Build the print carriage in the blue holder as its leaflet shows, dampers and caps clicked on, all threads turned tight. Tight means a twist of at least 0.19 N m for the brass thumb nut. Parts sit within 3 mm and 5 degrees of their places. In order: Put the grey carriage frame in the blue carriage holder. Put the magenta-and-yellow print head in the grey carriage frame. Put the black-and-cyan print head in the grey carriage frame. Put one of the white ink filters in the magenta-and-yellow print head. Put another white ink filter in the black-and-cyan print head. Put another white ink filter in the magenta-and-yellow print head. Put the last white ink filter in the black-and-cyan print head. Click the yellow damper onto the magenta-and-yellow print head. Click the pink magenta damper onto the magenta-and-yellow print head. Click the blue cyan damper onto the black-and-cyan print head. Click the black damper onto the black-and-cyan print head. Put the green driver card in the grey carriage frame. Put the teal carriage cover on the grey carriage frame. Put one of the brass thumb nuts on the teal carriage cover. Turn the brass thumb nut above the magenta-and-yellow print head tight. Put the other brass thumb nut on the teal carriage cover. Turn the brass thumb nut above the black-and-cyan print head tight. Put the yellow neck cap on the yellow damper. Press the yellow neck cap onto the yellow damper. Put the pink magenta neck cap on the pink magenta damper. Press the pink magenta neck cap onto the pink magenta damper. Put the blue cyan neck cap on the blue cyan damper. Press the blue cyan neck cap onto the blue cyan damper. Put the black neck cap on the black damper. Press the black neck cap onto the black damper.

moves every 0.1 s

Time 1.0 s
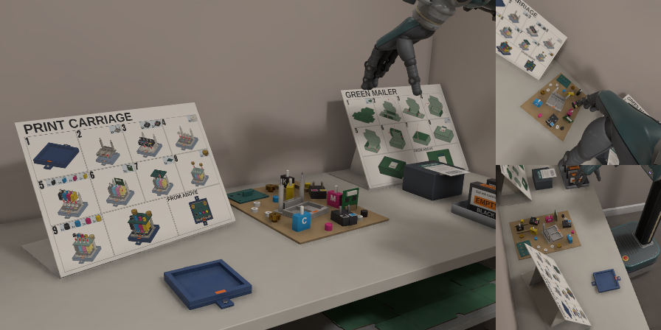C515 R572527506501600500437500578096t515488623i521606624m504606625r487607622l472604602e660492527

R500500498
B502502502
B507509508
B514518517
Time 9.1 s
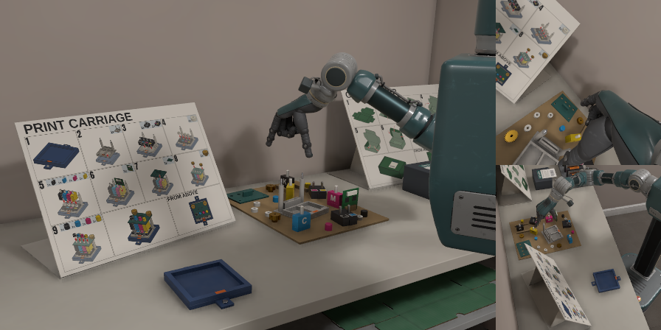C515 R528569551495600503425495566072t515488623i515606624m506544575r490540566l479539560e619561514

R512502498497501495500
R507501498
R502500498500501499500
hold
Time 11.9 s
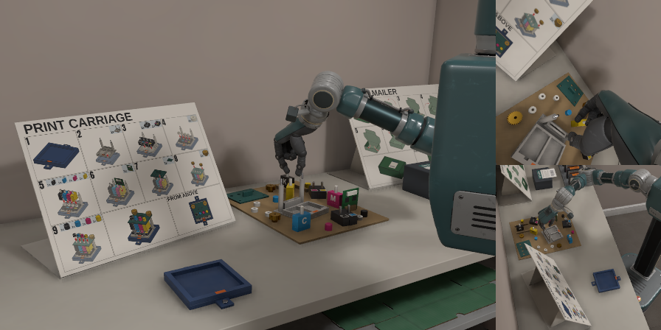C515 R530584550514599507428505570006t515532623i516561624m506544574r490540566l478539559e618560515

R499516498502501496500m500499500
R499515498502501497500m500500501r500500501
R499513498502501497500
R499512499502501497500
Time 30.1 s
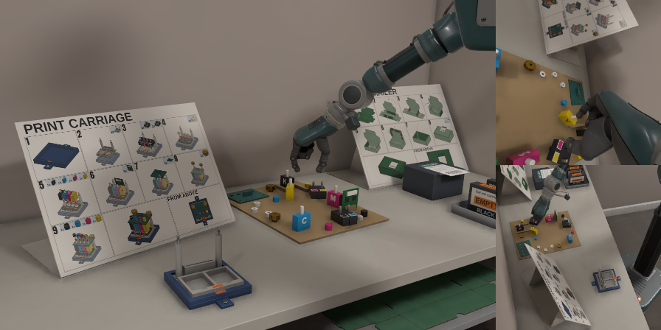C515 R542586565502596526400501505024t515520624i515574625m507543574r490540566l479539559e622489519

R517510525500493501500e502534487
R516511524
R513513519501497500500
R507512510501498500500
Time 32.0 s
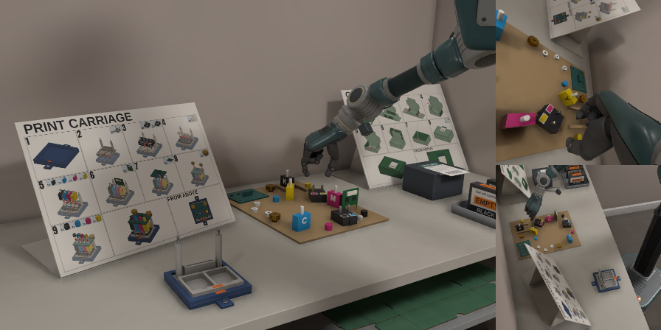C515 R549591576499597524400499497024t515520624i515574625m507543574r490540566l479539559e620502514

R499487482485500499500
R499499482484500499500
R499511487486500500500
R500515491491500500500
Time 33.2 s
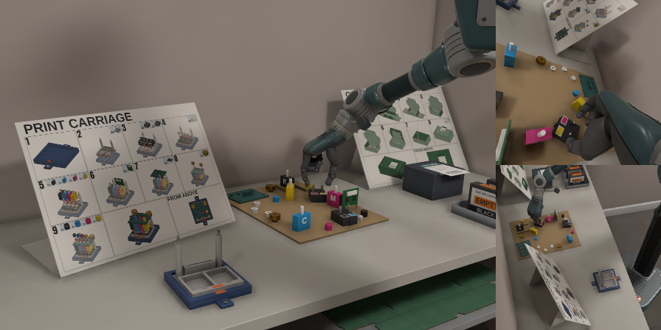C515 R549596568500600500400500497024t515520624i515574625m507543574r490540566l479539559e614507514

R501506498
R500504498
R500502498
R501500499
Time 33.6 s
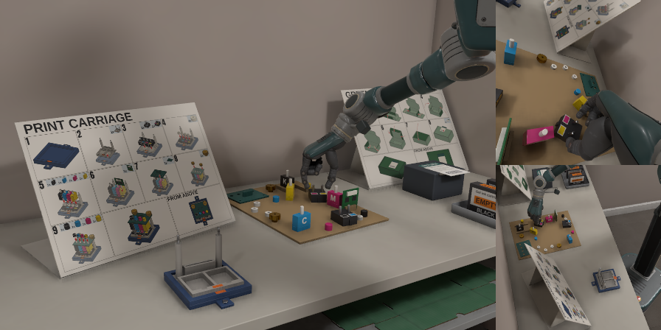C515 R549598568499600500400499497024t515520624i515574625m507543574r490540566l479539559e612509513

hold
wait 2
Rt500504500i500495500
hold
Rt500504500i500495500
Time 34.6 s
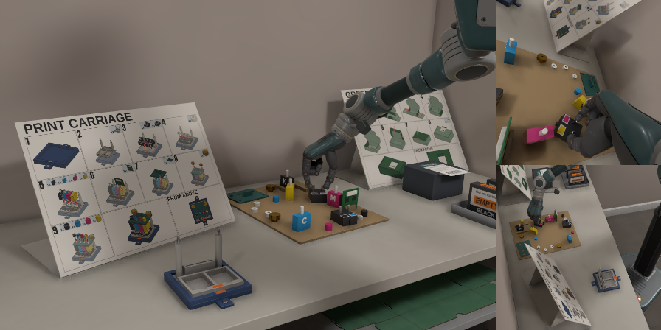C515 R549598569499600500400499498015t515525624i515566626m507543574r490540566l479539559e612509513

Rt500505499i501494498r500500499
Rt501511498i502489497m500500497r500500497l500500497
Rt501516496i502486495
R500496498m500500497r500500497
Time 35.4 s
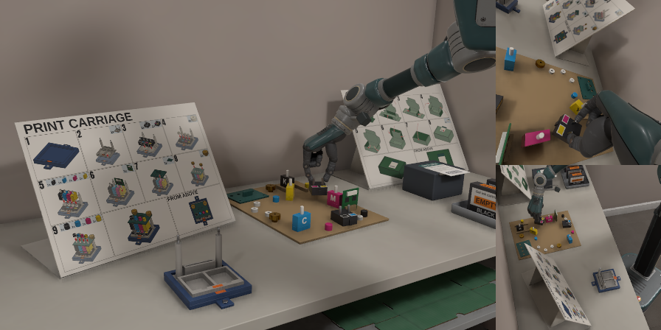C515 R548591567500600500400500498013t516526624i515564625m507544568r490540561l479540555e617504514

R485468468500496500500e517469508
R480476457500495500500t501517496i502484495m500500497r500501497l500500498
R478484452500495500500m500500497
R477490450500495500500l500501498
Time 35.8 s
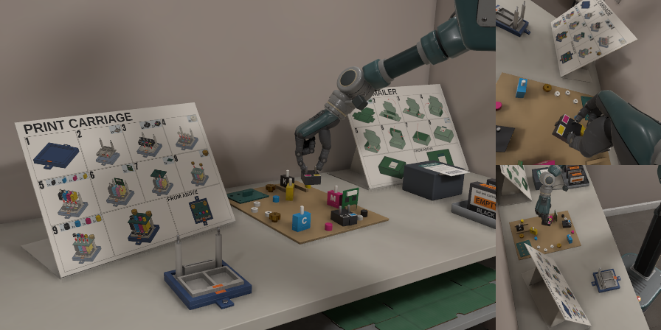C515 R540581552500600500400500491013t516526624i515564625m507544565r490540557l479540552e624492517

R476492450500494500500i503484495m500501498r499501499
R476493450500494501500
R477493450499494501500
R477493450499495500500r500502499
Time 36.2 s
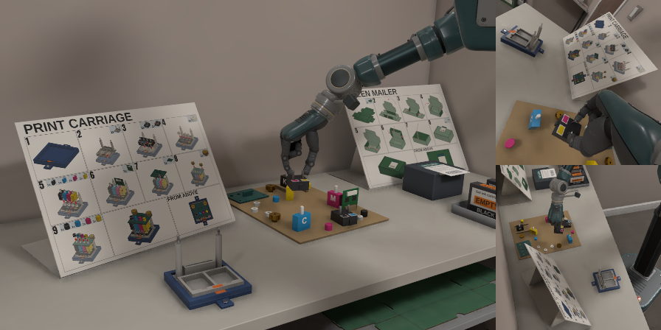C515 R530578531499600500402499483013t515526624i516564625m507545563r490541557l478541551e623490518

R477493449500495500500
R476493449500495500500
R476493449500494500500
R476493450500494500500
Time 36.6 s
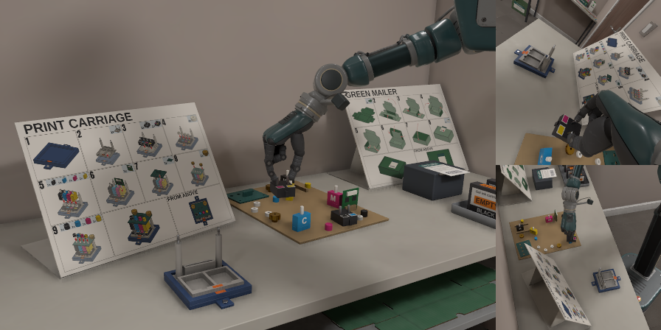C515 R519575511499600500403500475013t515526624i516564625m507545563r490543556l478541551e618497517

R477493450500494500500
R477493450500495500500
R477493449500495500500e477523493
R477493449500494500500
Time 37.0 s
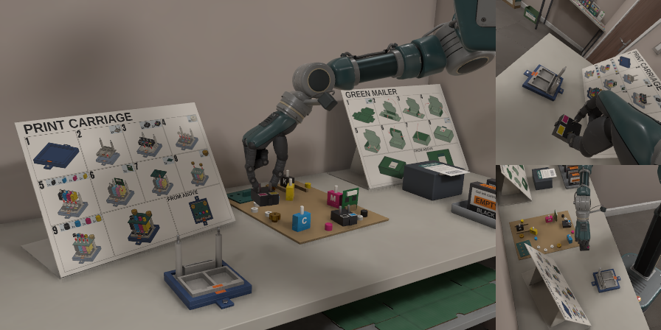C515 R508572490500600500406500467013t515526624i516564625m507545563r490543556l478541551e610507515

R477493450500494500500
R477494450500495500500
R477494450500495500500
R478503452500494500500
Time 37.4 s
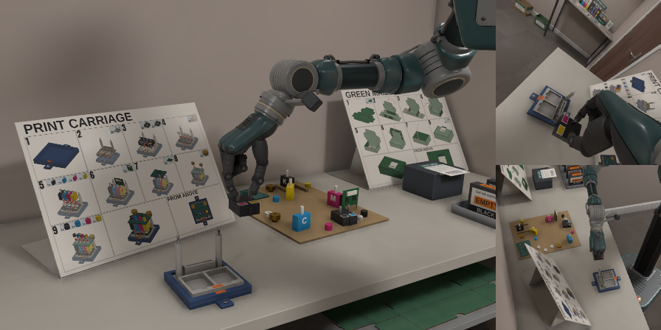C515 R498570470500600500409500460013t515526624i516564625m507545563r490543556l478541551e596518509

R480517456500494500500t503517495
R485530466500495500500
R491537478500496501500
R496537489500497501500
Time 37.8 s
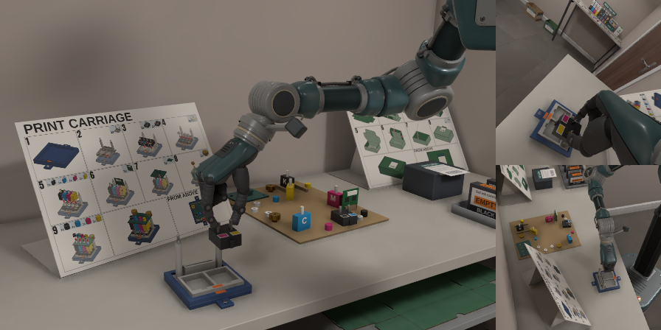C515 R490580455500600500412500453013t517527624i516564625m507545563r490543556l478541551e586528501

R499531495
R500523497
R501515498500500500500
R500507498t500516496
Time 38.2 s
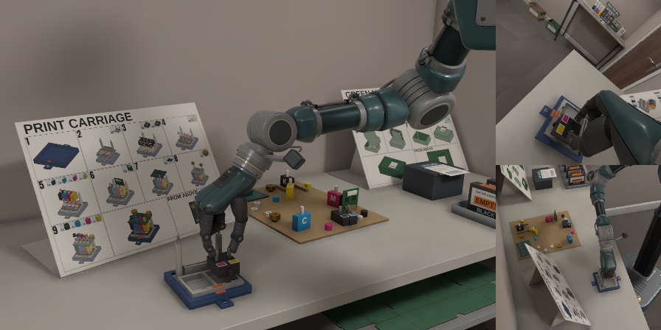C515 R490591454499600500413500452013t517527624i516564625m507545563r490543556l478541551e586530497

R500502499
hold
hold
hold
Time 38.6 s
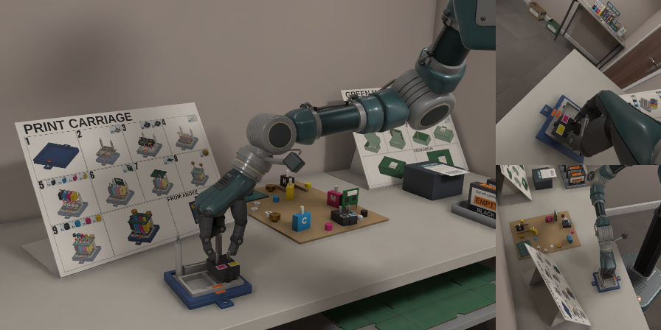C515 R490592454499600500413499452013t516526624i516564625m507545563r490543556l478541551e586531497

hold
R501500499
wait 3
R499500499
R498500499500501500500
R498501498
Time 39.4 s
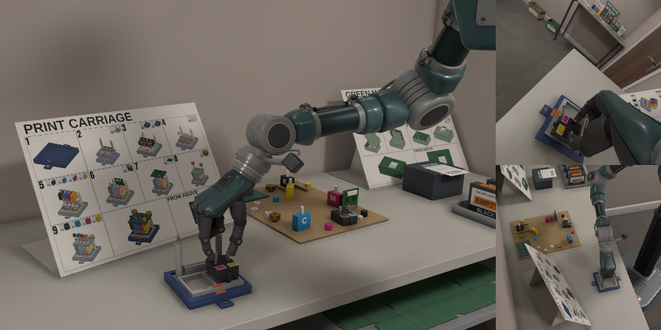C515 R489592454499600500412499452013t516526624i516564625m507545563r490543556l478541551e586531497

R500502498
R501502499
R501502499
R501503499
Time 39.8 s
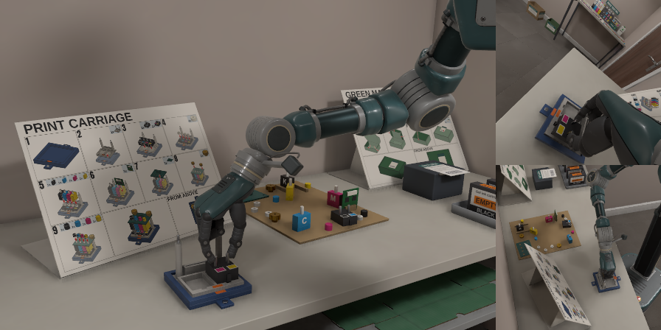C515 R489593454499600500412499452013t516526624i516564625m507545563r490543556l478541551e586531497

R501503498
hold
R500500499
hold
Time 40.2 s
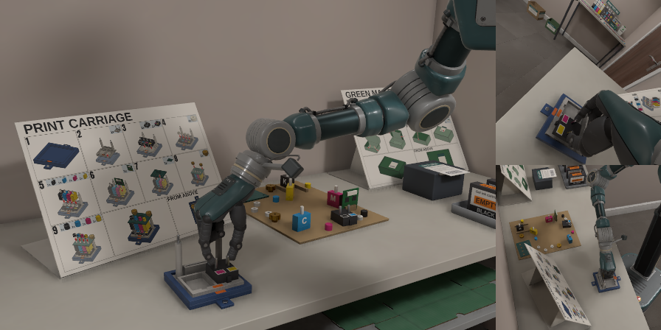C515 R489594454499600500412499452013t516526624i516564625m507545563r490543556l478541551e586531496

hold
R500501499
R500502499
R501503498
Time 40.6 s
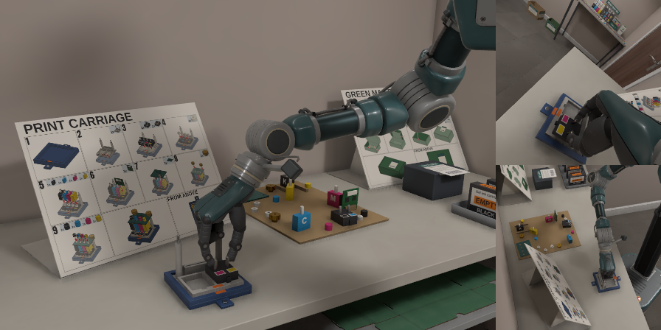C515 R489595454499600500412499452013t516526624i516564625m507545563r490543556l478541551e585531496

R501503498
hold
hold
Rt501513497i501488497
Rt500504499i500496499
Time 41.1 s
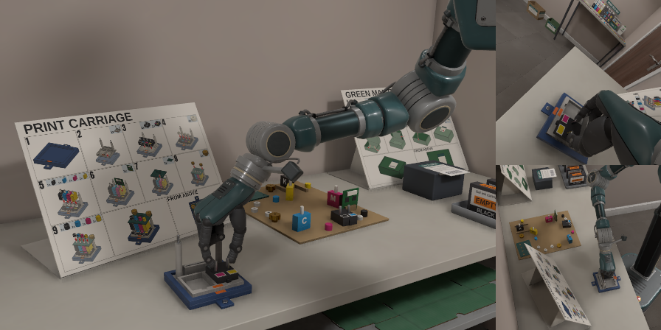C515 R490596454499600500412499452013t516526624i516564625m507545563r490543556l478541551e585532496

Rt500499500i500501500
Rt500499500i501501500
Rt500498500i501502500
Rt500498500i500502500
Rt500495500i500506500m500500502r500499501l500499501
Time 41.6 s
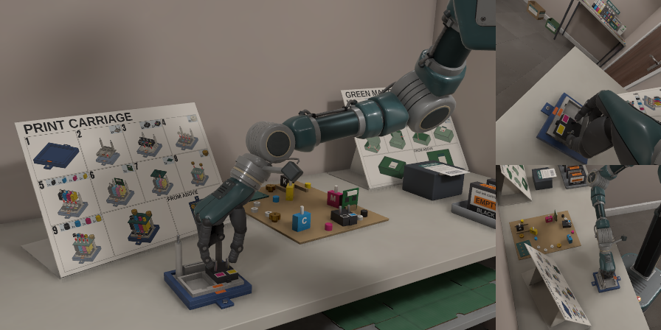C515 R489596454499600500412499452018t516523624i516568626m507545563r490543556l478541551e585532496

Ri500507500m500499506r500499502l501498503
Rt499497500i499505500r500498506l500498505
Rm499500506r500499504
R500499499m499500506l500500502
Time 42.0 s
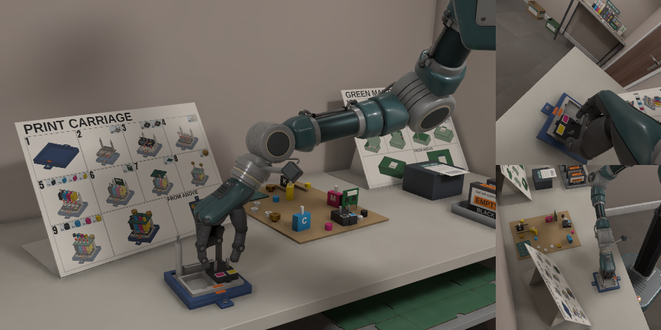C515 R489596454499600500412499452024t515520624i515573626m506544570r490541561l478539556e585532496

R501494499r500498503l501500502
R502487500r500498503
R508480507r500499503
R516477516m500500501l500500502
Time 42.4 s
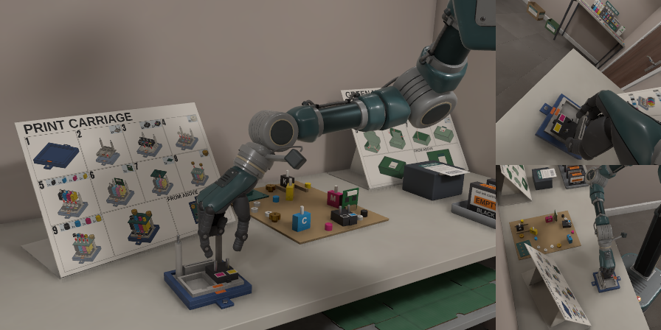C515 R492590457499600500412499452024t515519624i515574626m506544573r490539564l479539557e587530498

R526480528500501500500r500501501
R533486536r500501501l500500502
R536491539500501500500r500501501
R537494540500501500500
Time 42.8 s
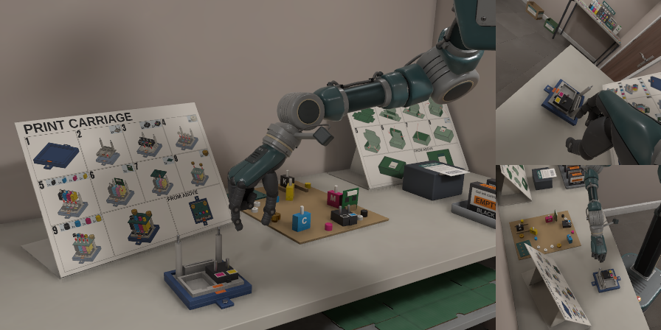C515 R506584472499600500411499454024t515519624i515574626m506543574r490540565l479539559e601519508

R537497540500501500500r500500501
R537498540500501500500
R537499540
R537500540500501500500
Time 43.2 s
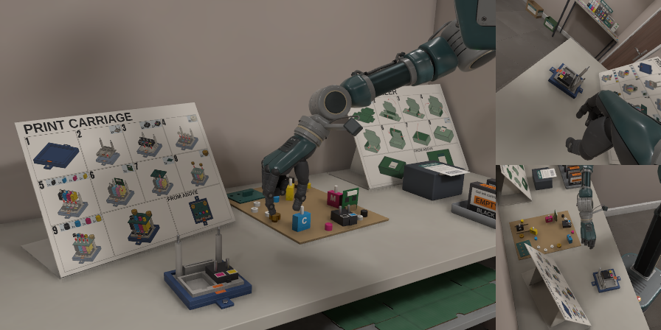C515 R522584489499600500411499455024t515519624i515574626m506543574r490540566l479539560e615504515

R537500541
R537499540500501499500
R537499540500502499500
R537500539
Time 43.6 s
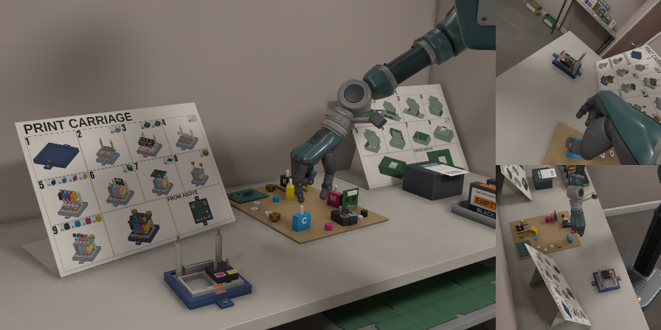C515 R538584507499600500410499457024t515519624i515574626m506543574r490540566l479539560e624488518

R537502540
R536504539
R533507536500501500500
R528511531
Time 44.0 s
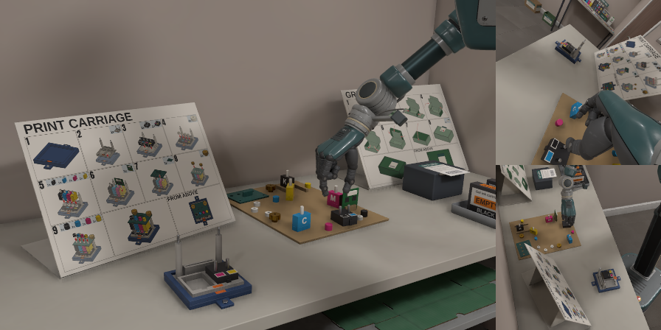C515 R553586523500600499409499458024t515519624i515574626m506543574r490540566l479539560e628480518

R521515522
R514517514
R507514506501500500500
R502510501
